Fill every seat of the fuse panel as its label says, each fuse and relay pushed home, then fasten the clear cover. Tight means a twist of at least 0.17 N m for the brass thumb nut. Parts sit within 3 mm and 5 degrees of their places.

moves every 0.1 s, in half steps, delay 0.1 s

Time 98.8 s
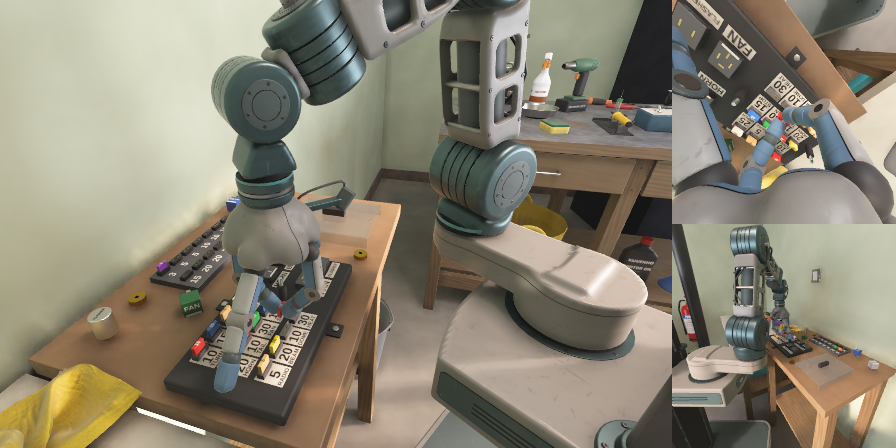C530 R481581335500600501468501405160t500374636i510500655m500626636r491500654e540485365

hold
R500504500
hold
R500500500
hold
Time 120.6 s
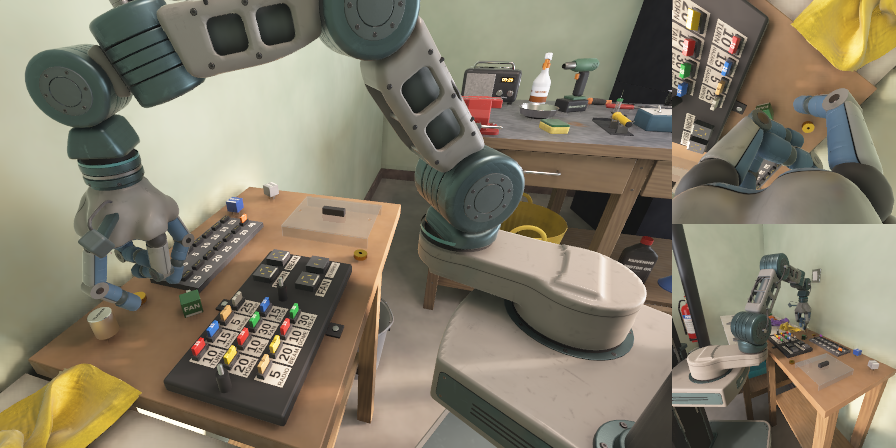C530 R436576345494600505418492557000t500520631i530500657m500481597r470500658e507496355

R537500522545566543500
R530522519544560535500
R524540515539546526500
R513542510526528513500
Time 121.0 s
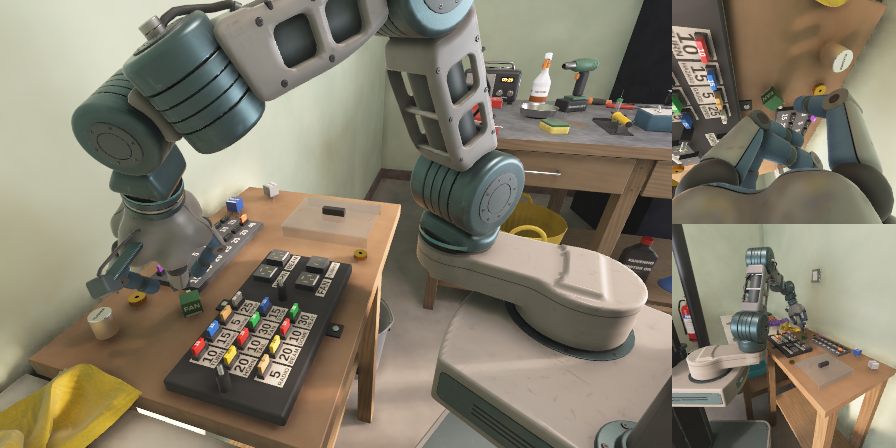C530 R442578350477589538454455577000t500520631i530500657m500481597r470500658e517491346

R506530503513512505500
R502516502
hold
hold
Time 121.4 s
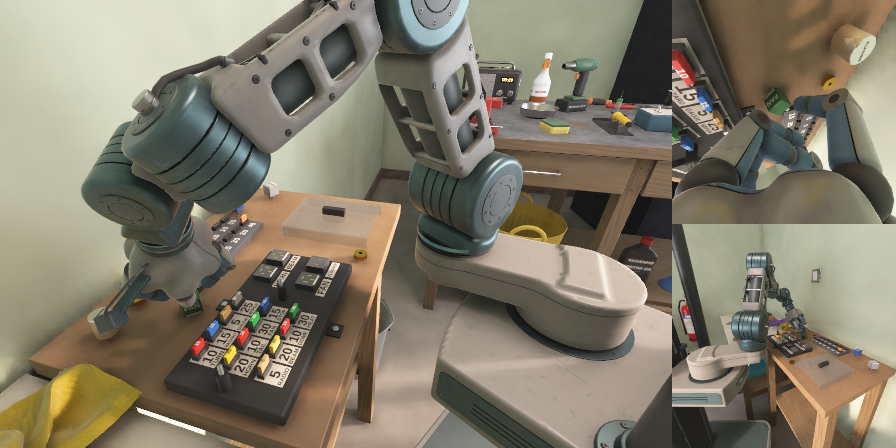C530 R443583351477585548463447576000t500520631i530500657m500481597r470500658e513494340

hold
R502512500500498500500
R502522500
R502526502500498500500
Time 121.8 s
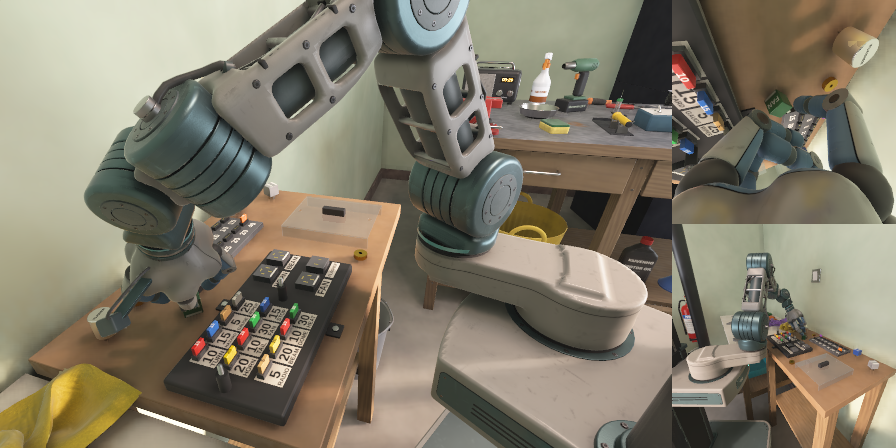C530 R443585351477585548462447576000t500520631i530500657m500481597r470500658e513494340

R500524502
R500522502
R500520500
R500512500
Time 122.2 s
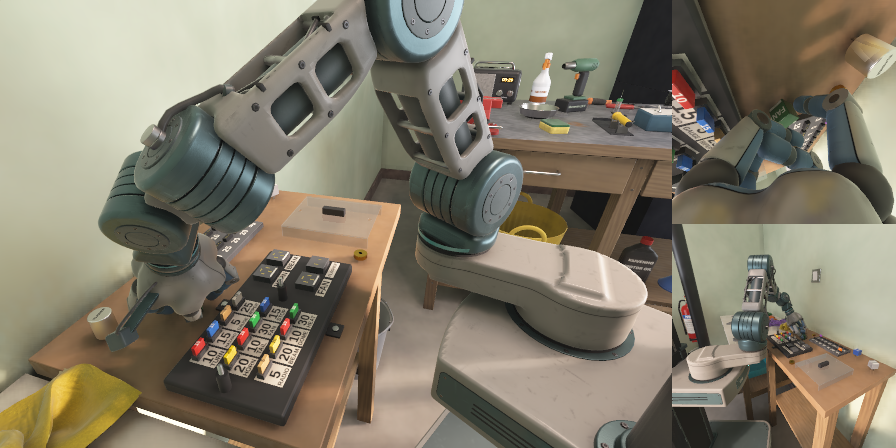C530 R443590351476585548462447576000t500520631i530500657m500481597r470500658e512496339

hold
hold
Ri492500501r510500500
Ri487500497r513500497
Ri483500494r518500493
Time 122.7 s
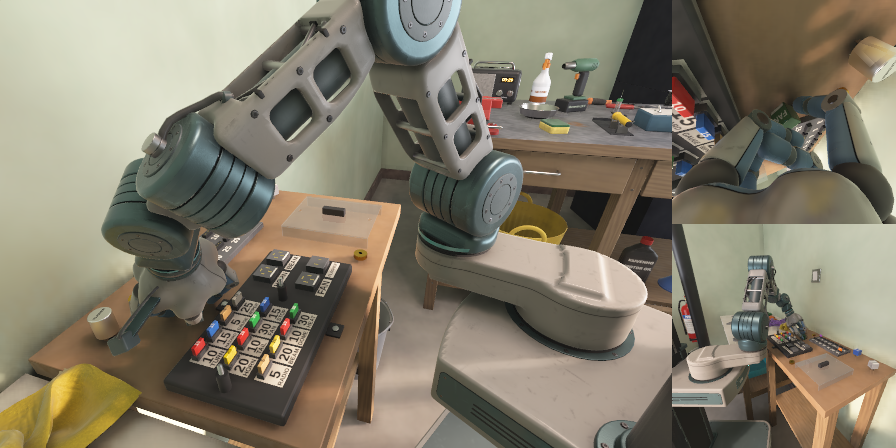C530 R443591351476585548462447576000t500520631i527500658m500481597r474500658e511496339

Ri482500492r518500491
Ri482500491r518500491
Rr518500491
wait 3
R500482500496502498500
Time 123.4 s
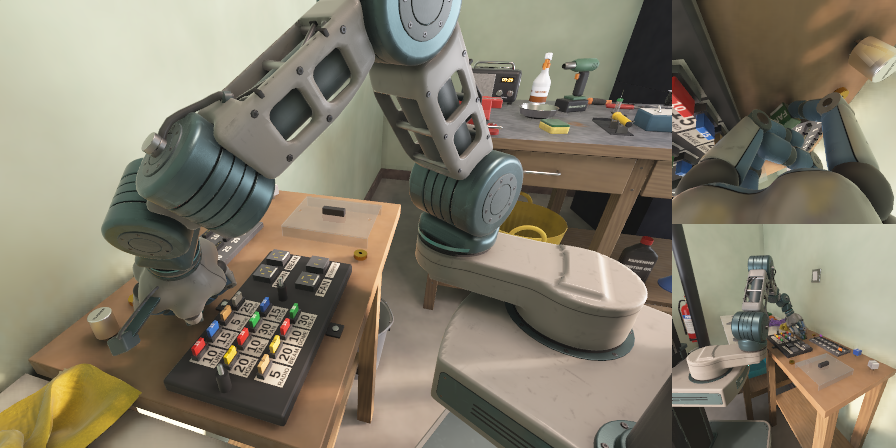C530 R443591351476585547462447576000t500520631i521500656m500481597r480500656e511496339

R498464500489508495500
R494462503473522489500
R490472503456536485500
R489478507444546485500
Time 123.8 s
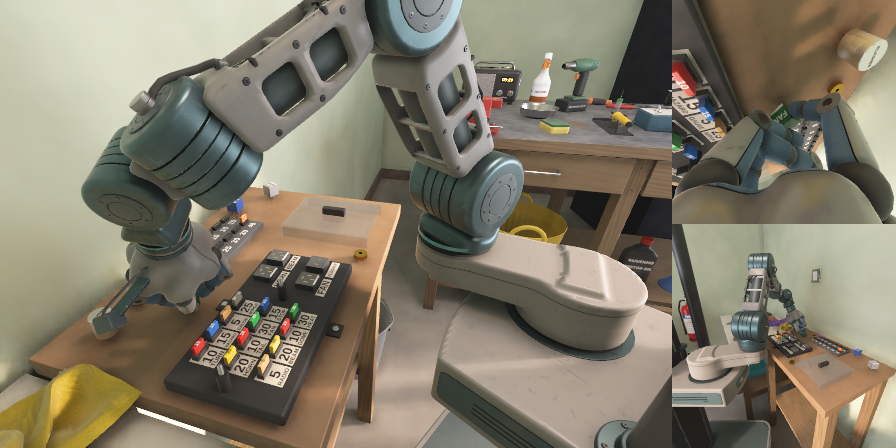C530 R443585351483590541466456583000t500520631i521500656m500481597r480500656e512494342

R489482507440548487500
R491484509439546491500
R491488511439546497500
R495492513438548503500
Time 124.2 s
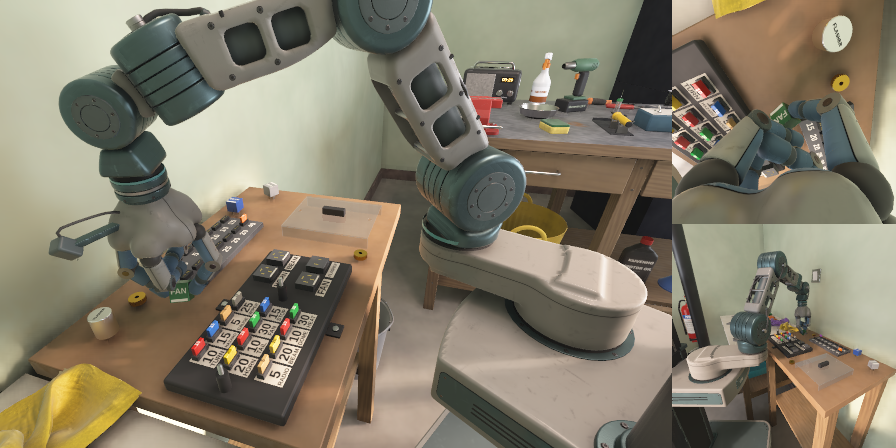C530 R441582350499600505494495600000t500520631i521500656m500481597r480500656e510495358

R497498508436548508500
R500506504435546512500e518508584
R498512502438546518500
R498514502438548523500
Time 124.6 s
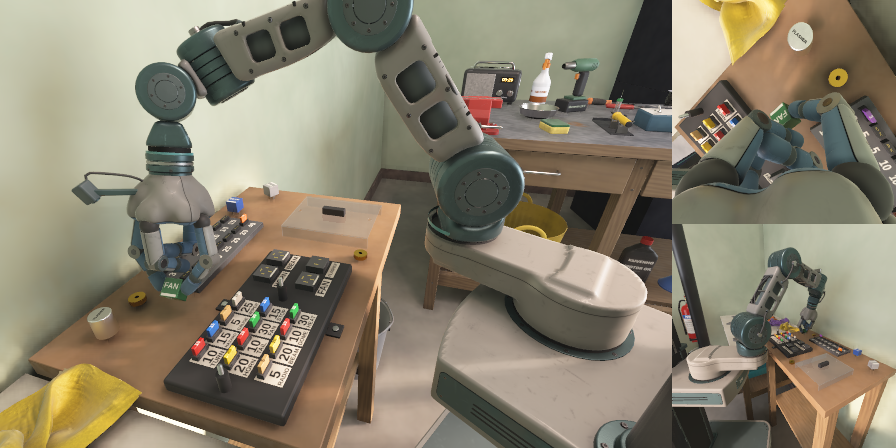C530 R440581351489593465525537590000t500520631i521500656m500481597r480500656e512496375

R498516502441548527500
R498518502446548533500
R498518502452544534500
R500518502469532524500
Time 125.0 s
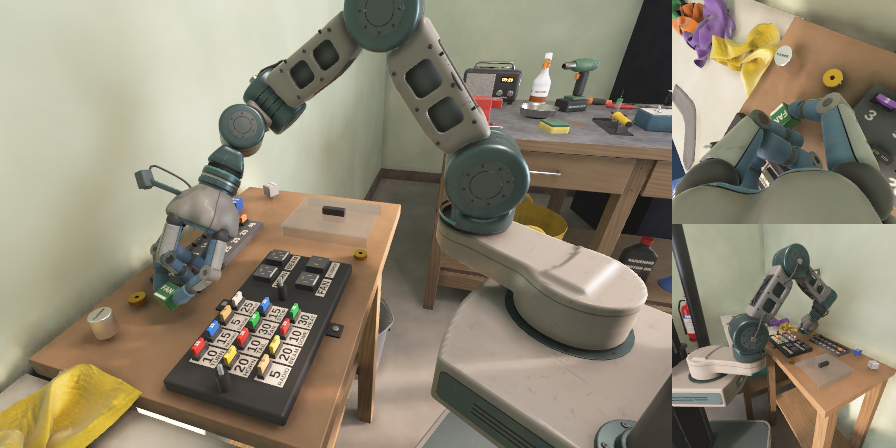C530 R438584351457568441539573556000t500520631i521500656m500481597r480500656e518497386

R500520502483516512500
R502518500
R502516500
R500508500
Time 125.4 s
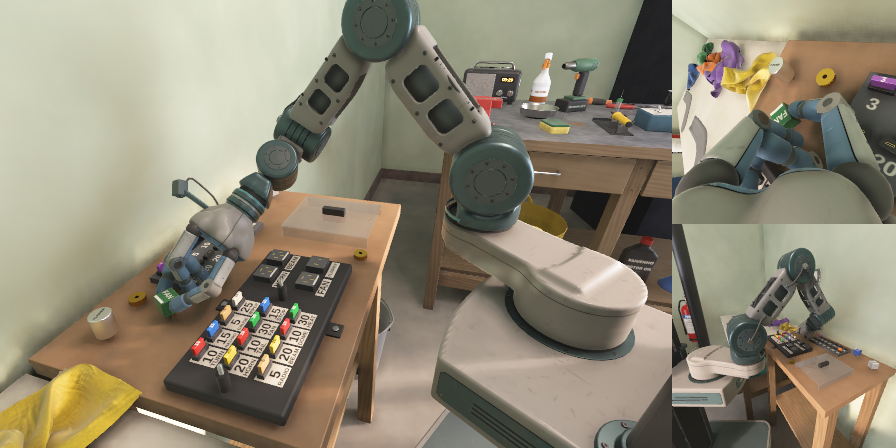C530 R437587351442553439537585539000t500520631i521500656m500481597r480500656e517500391

hold
hold
hold
Ri508500499r492500499
hold
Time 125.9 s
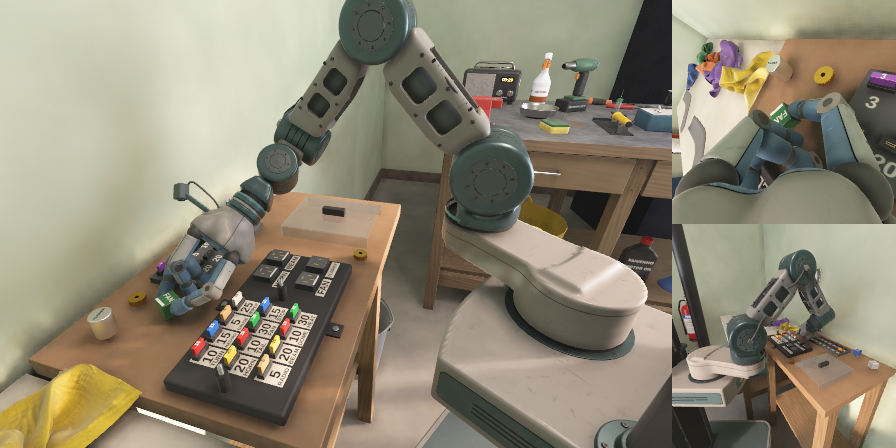C530 R437588351442553439537585539000t500520631i521500656m500481597r480500656e516501391

hold
Ri509500500r490500500
Ri504500501r495500501
Ri502500502r498500502
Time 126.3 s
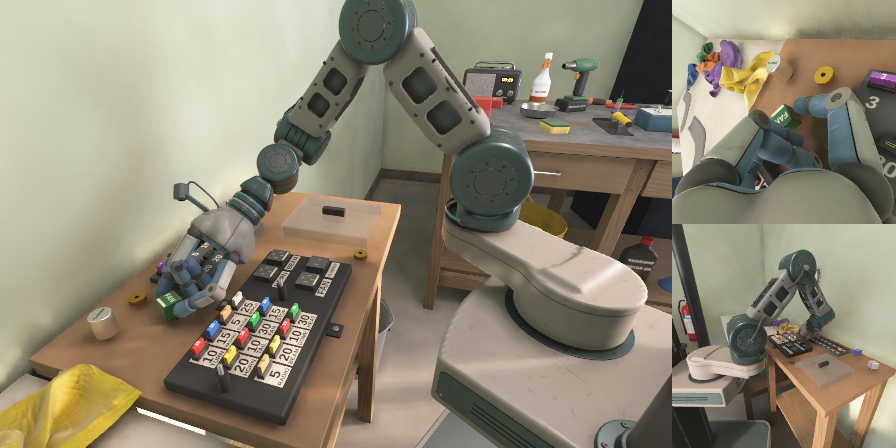C530 R437588351442553439537585539000t500520631i531500655m500481597r470500655e516501391

Ri499500502
hold
Rr501500501
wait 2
R500484500
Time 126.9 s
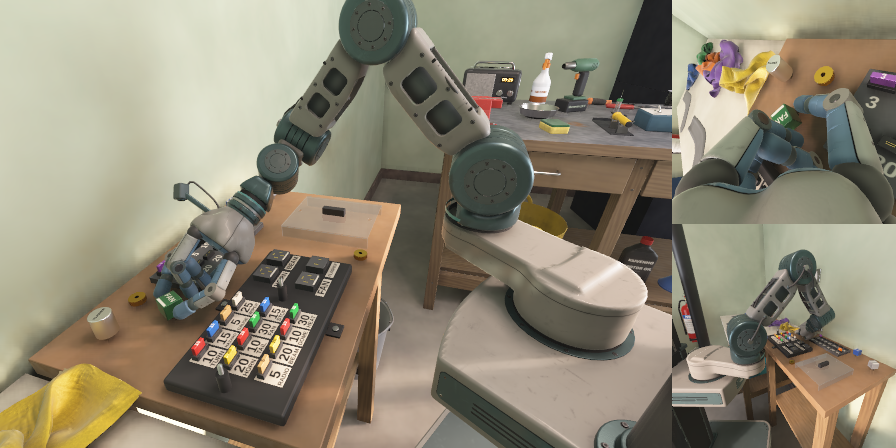C530 R437588351442553439537585539000t500520631i531500657m500481597r469500657e516501391

R500466500504498498500
R498458498516486486500
R495462495531472474500
R491474493543464469500
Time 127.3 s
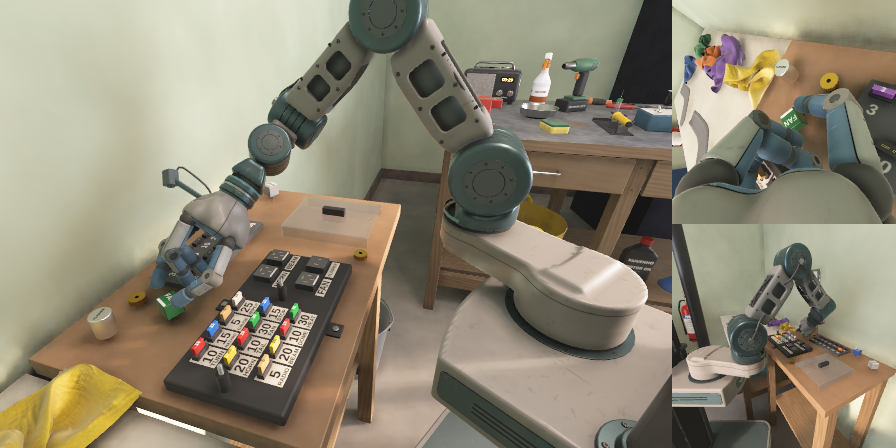C530 R438582351449561439539579547000t500520631i531500657m500481597r470500657e519497389

R491484495549462468500
R491488495551460472500
R491490493553460473500
R491492491558460479500
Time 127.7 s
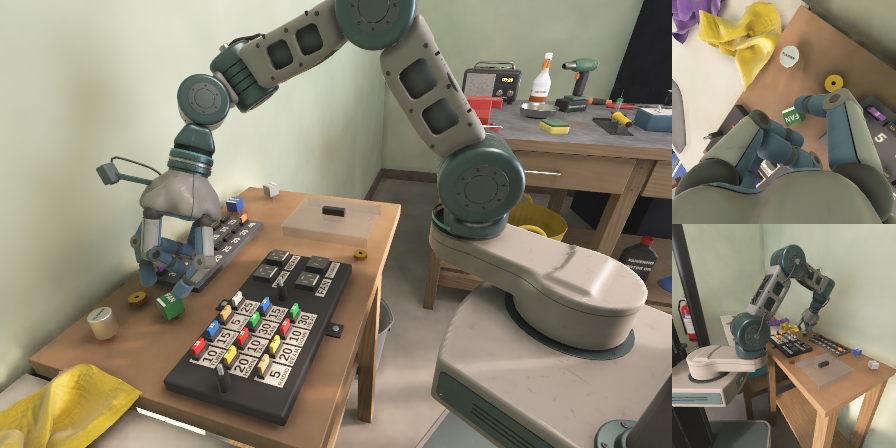C530 R437579350480587455535549580000t500520631i531500657m500481597r470500657e514495379

R491492491558460483500
R495490491557462487500e475510428
R495492491551466490500
R499494492534478494500
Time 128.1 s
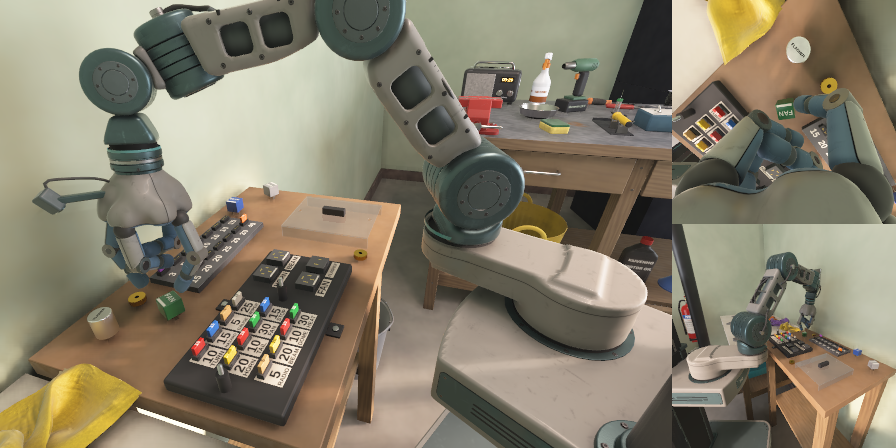C530 R436578350498599490514511599000t500520631i531500657m500481597r470500657e507497366

hold
hold
hold
R502500498502498500500
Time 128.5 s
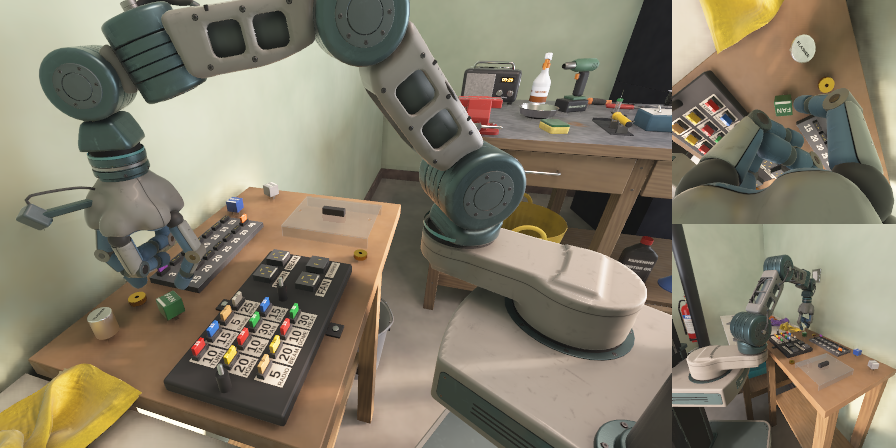C530 R436577350500600499507501600000t500520631i531500657m500481597r470500657e506498360

R502500498
hold
hold
R500490500500522500500
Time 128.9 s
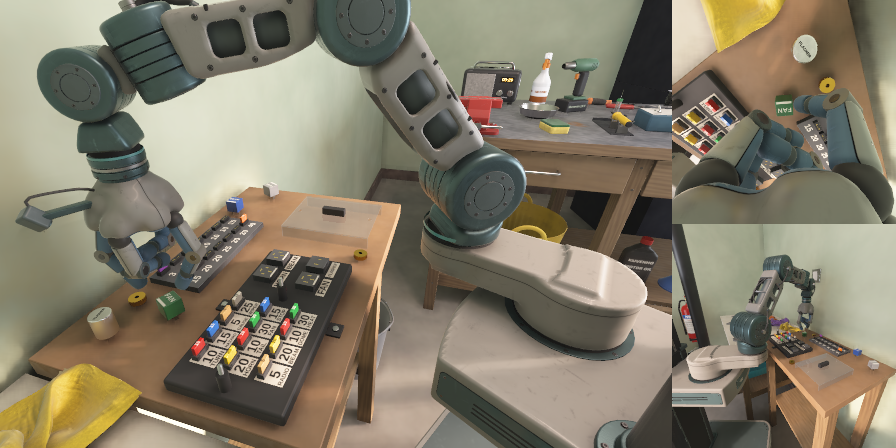C530 R436577349500600500506500600000t500520631i531500657m500481597r470500657e506498359

R500480502500546500500
R500484502500564500500
R502496502500574500500
R502514502500572500500
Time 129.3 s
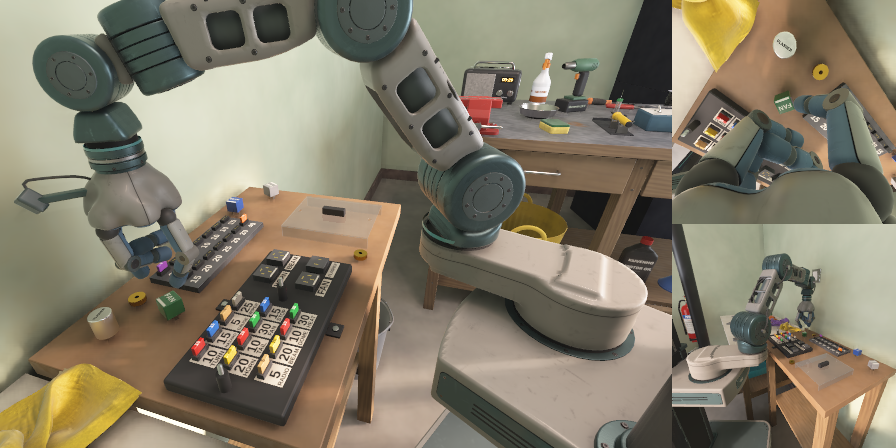C530 R436575349500600500540500592000t500520631i531500657m500481597r470500657e506497359

R502528502500560500500
R502530502500534500500
R500522500
R500510500
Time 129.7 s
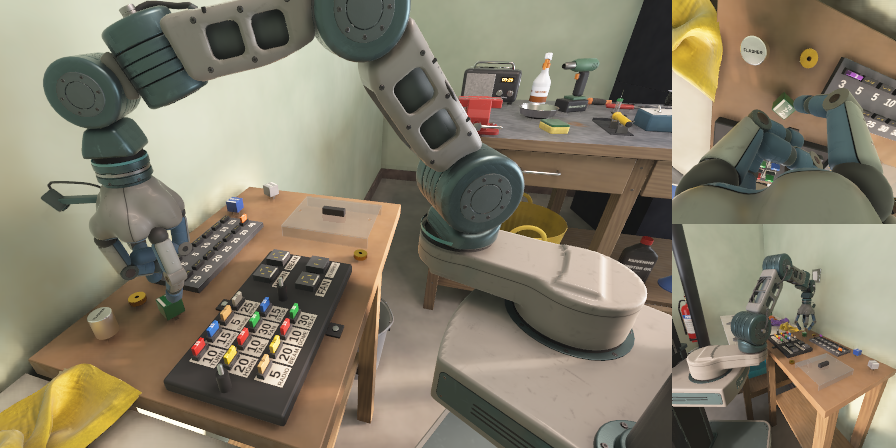C530 R436580350500600500569500572000t500520631i531500657m500481597r470500657e506497358

hold
hold
Rt500499504m500497504
Rt500484518m500501510
Rt500473522m500506515
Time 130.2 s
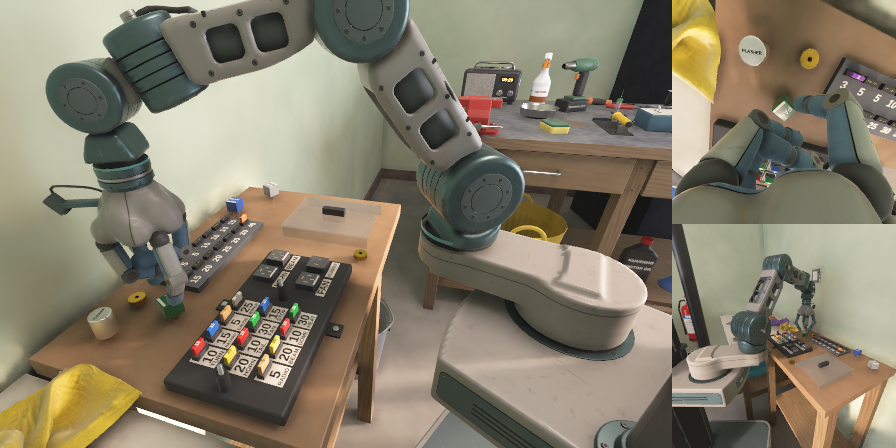C530 R436581350500600500569500572000t500517635i531500657m500481597r470500657e505497358

Rt500481510m500506515
Rt500479509m500507515
Rt500465513m500509514
Rt500465512m500510514
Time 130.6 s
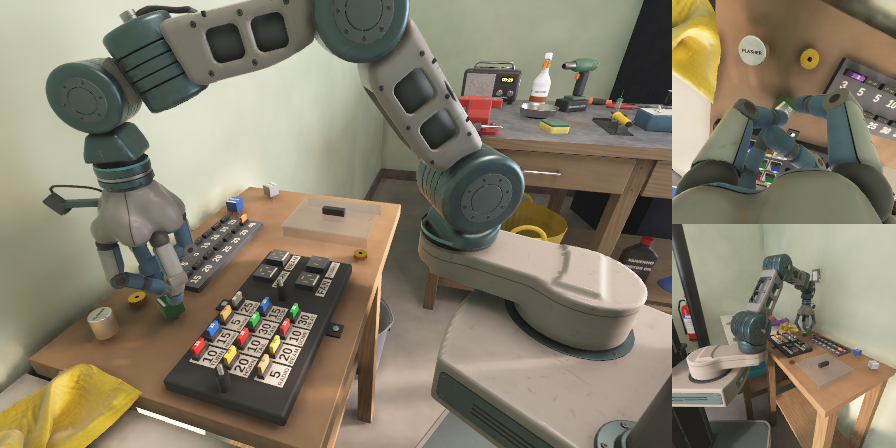C530 R436581350500600500569500572000t500490653i531500657m500487614r470500657e505497358

Rt500464508m500511514
Rt500462502m500512513
Rt500462498m500513512
Rt500462494m500514512
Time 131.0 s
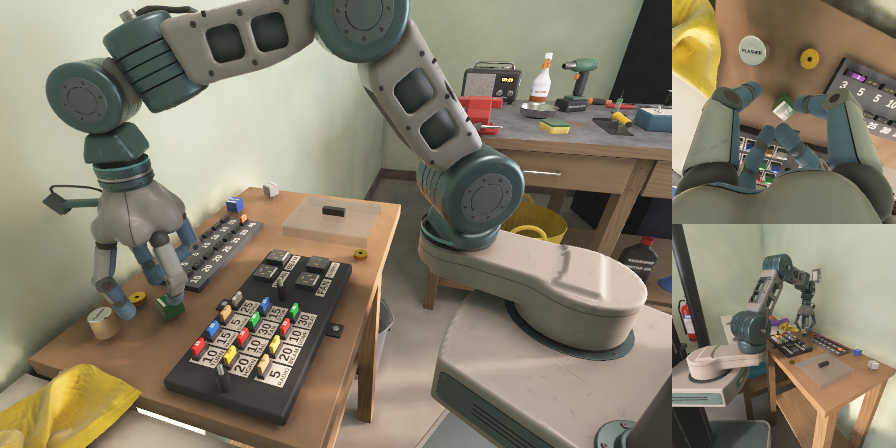C530 R436581350500600500569500572041t500440665i531500657m500500631r470500657e505497358

Rt500463488m500515511
Rt500464484m500515510
Rt500469482m500516509
Rt500475482m500517508
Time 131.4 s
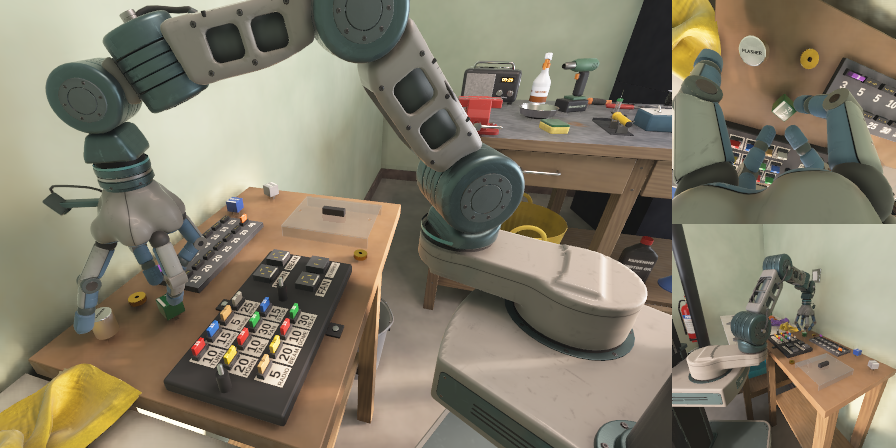C530 R436581350500600500569500572105t500393651i531500657m500517644r470500657e505497358

Rm500518507
Rm500518506
Rm500519505
Rm500519503
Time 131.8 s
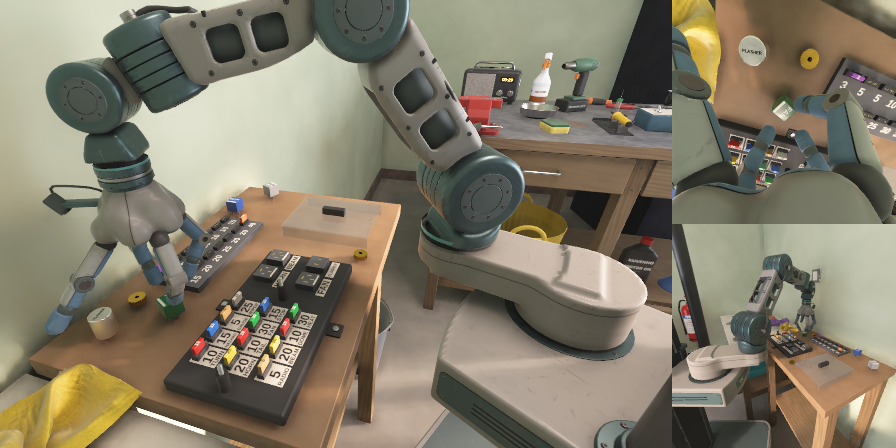C530 R436581350500600500569500572145t500374636i531500657m500538652r470500657e505497358

Rm500519502
Rm500520501
Rm500520500
Rm500520499
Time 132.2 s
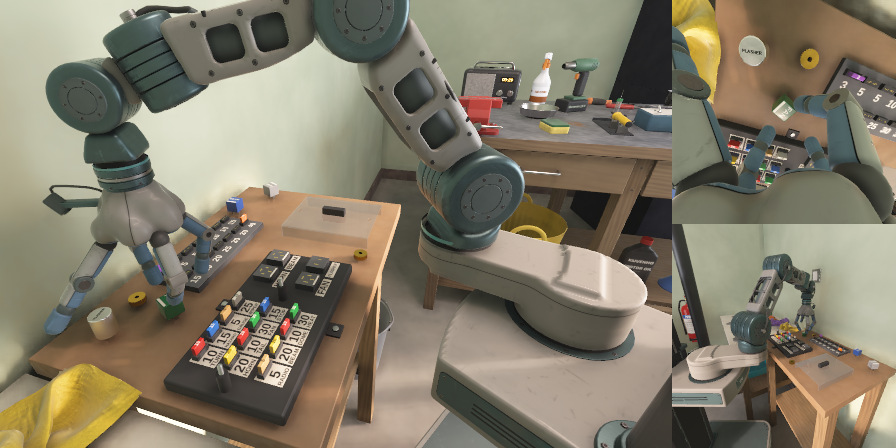C530 R436581350500600500569500572160t500374636i531500657m500560655r470500657e505497358

Rm500520497
Rm500520496
Rm500517496
Rm500513497
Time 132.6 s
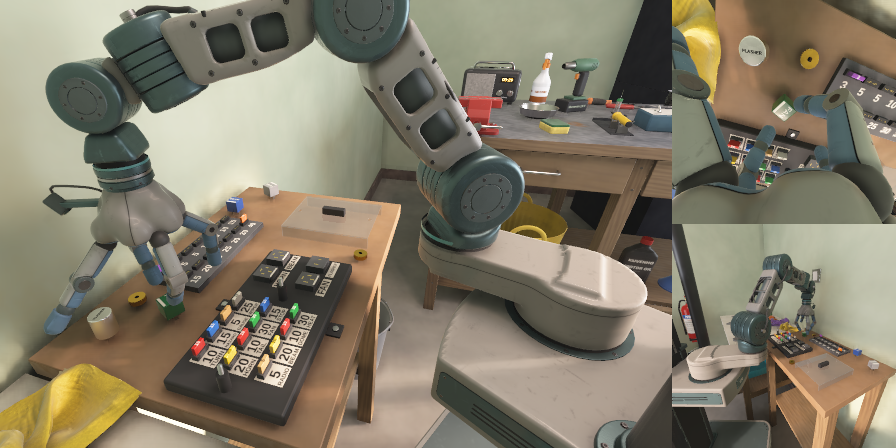C530 R436581350500600500569500572160t500374636i531500657m500584652r470500657e505497358

Rm500510498
Rm500508499
Rm500507499
Rm500507498
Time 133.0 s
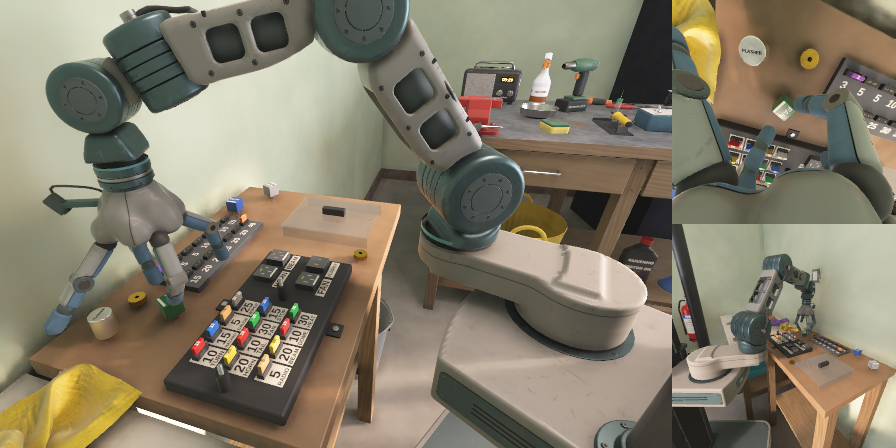C530 R436581350500600500569500572160t500374636i531500657m500597650r470500657e505497358

Rm500507498
R500490500m500507498
R500478500m500507498
R500476500m500506498
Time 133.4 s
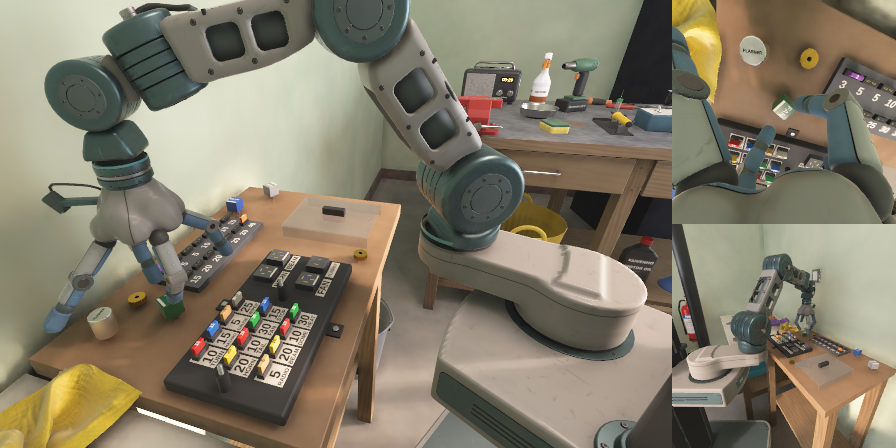C530 R436579350500600500569500572160t500374636i531500657m500605648r470500657e506497358

R502484500m500506497
R500504500m500506497
R500522500m500506497
R500528500m500506497
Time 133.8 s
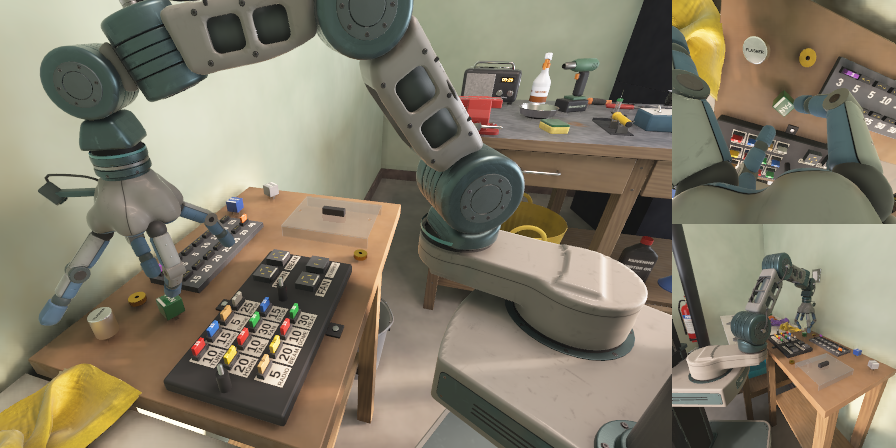C530 R436578350500600500569500572160t500374636i531500657m500611645r470500657e506496358

R502524500m500506497
R500512500m500506497
R500504500m500506496
Rm500506496
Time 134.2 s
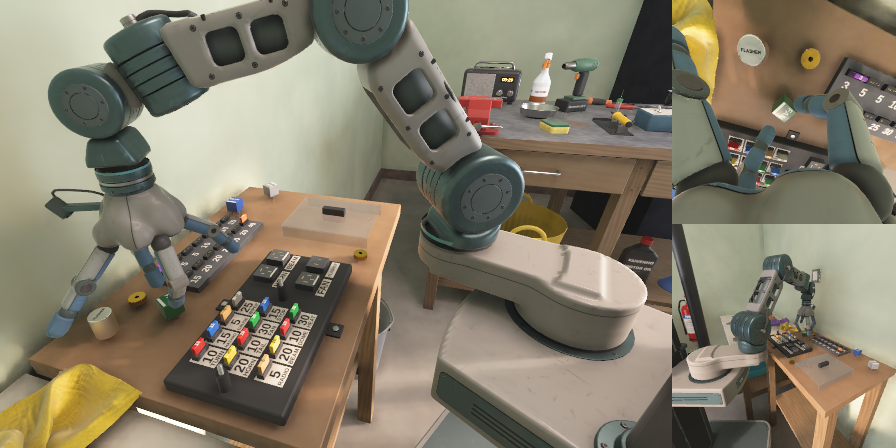C530 R436582350500600500569500572160t500374636i531500657m500618642r470500657e505497358

Rm500506495
Rm500506496
R500504502500502500500
R500510502500506500500
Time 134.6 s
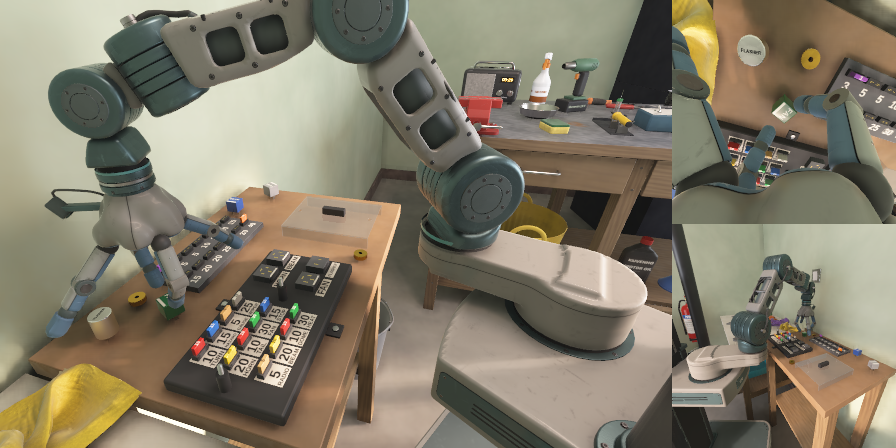C530 R436582350500600500569500572160t500374636i531500657m500625636r470500657e505497358

R500518500500506500500
R500520500m500500499
R500520500m500501499
R500514500
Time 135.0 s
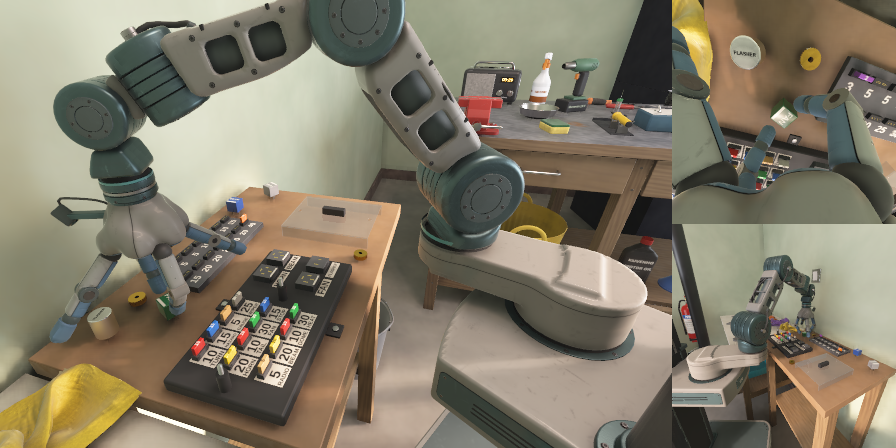C530 R436585350500600500571500570160t500374636i531500657m500627636r470500657e504498358

R500508500
hold
hold
R500500500
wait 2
R502502500500498500500
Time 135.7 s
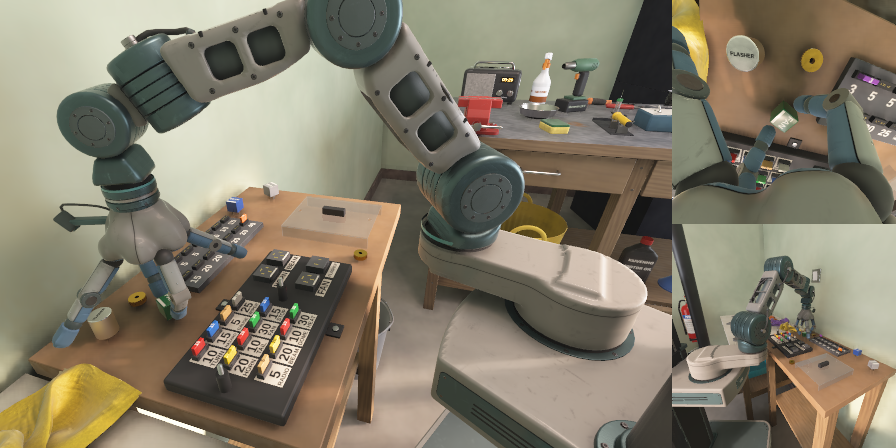C530 R436587350500600500571500570160t500374636i531500657m500627635r470500657e504498358

R502502502500494500500
hold
hold
hold
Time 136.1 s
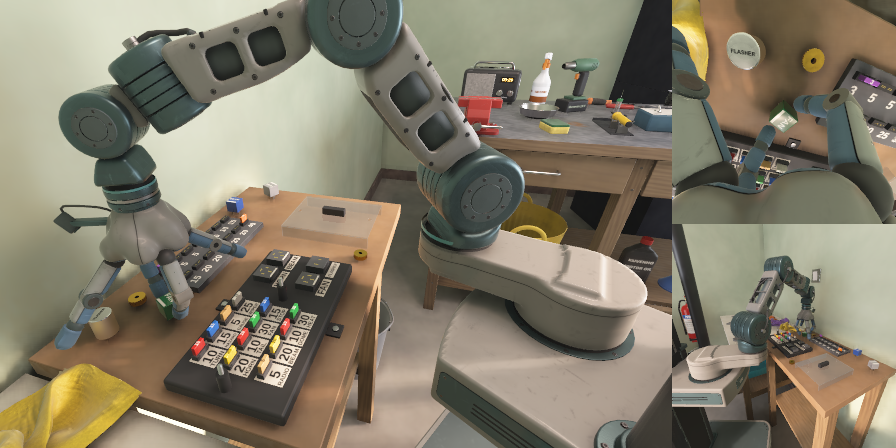C530 R436587350500600500569500572160t500374636i531500657m500627635r470500657e504498358

Ri492500501r508500501
Ri484500495r516500494
Ri483500494r517500493
Ri483500492r518500492
Ri482500491r518500491
